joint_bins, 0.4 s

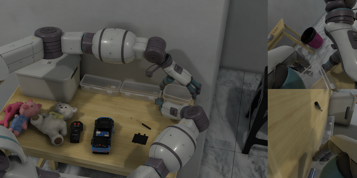R joints 86 13 -37 58 -83 68 38, 946 55 20, 63 59 -50, -69 73 0, 110, tips 15 -7 153, 28 121 155, 5 124 155. L joints 112 27 -77 73 65 -58 -5, 965 69 90, 13 20 -97, -69 73 6, 119, tips 20 14 150, 30 -132 151, 6 -132 151. Torso joints 288. Camera 67 -1087 1388, 38 65 -66, 86 -50 0

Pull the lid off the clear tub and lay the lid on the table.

116 142 133 157 126 131 141 255 131 121 127 129 135 127 128 132 128 127 133 132 139 125 133 134 237 128 130 128 128 128 128 128 127 128 128
